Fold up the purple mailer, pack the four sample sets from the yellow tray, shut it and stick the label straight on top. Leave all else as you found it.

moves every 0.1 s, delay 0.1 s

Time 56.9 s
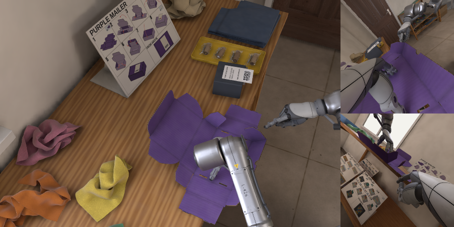C551 R603777457457591501410457502000t527585602i531619631m505544570r490541563e729771455 L540761409500600504455503411104t509511632i524388635m506387635r488387632e568733314

R482509506
R479503508
R478498508 Lm501499501
R481495507
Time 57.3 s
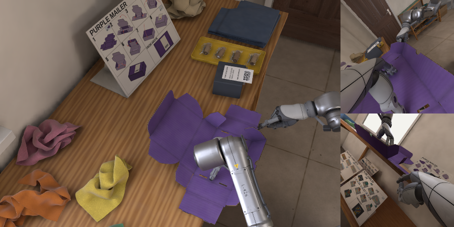C551 R595781460458591501409458502000t527585602i531619631m505544570r490541563e723772455 L540761409500600504455503411104t509511632i524388635m506387635r488387632e568733314

R488486505
R495476503
R497470502
R495469502500500499500e485492514
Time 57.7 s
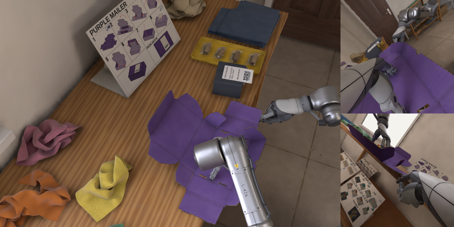C551 R591774461457590501410457502000t527585602i532618632m505544570r490541563e717770459 L540761409500600504455503411104t509511632i524388635m506387635r488387632e568733314

R493468501500497498500e481486521
R492468499500493496500i499502499e480477531
R492468498500489494500e479467538
R491469497500487493500i499501499e476463538
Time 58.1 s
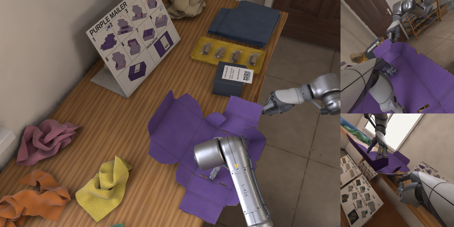C551 R588762462461592499408461496000t527585602i531618631m505544570r490541563e711765467 L540761409500600504455503411104t509511632i524388635m507387635r488387632e568733314

R487472495500486493500 Lm500499501
R483475492501485493500
R480477490501485492500
R479478489502485492500i501501500
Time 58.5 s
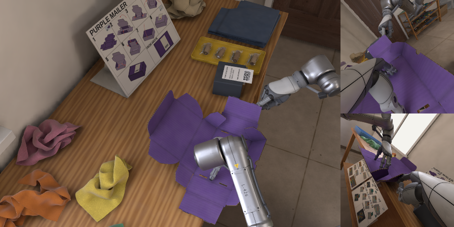C551 R583751459471595493407470477000t527585602i530618631m505544570r490541563e700750481 L540761409500600504455503411104t509511632i524388635m506387635r488387632e568733314

R478481488502484492500
R478484486503483493500
R480486485503486493500i501502499
R482487483503490494500
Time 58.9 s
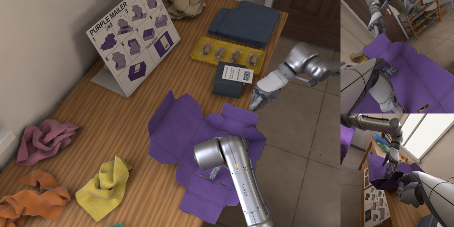C551 R575744454484598492412482455000t527585602i530617631m505544570r490541563e684737488 L540761409500600504455503411104t509511632i524388635m506387635r488387632e568733314

R485488482503492494500 Lm501499502
R488489485503493495500i501503499
R500492506502496497500
R512495529
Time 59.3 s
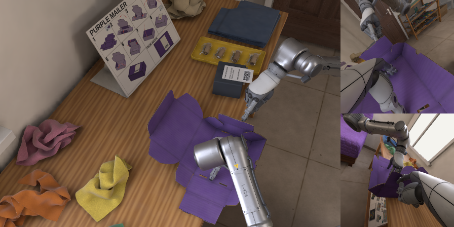C551 R570739448492600495417491445000t527585602i531618631m505544570r490541563e670729487 L540761409500600504455503411104t509511632i524388635m507387635r488387632e568733314

R521492542i501502499
R522485543
R523476542i501501500
R522473539i500499501
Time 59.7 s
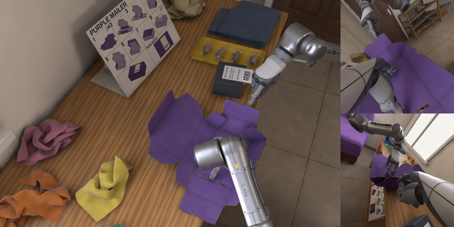C551 R578735464492600495417491445000t527585602i532621630m505544570r490541563e679724492 L540761409500600504455503411104t509511632i524388635m507387635r488387632e568733314

R514481525i499498501
hold
hold
R499500499
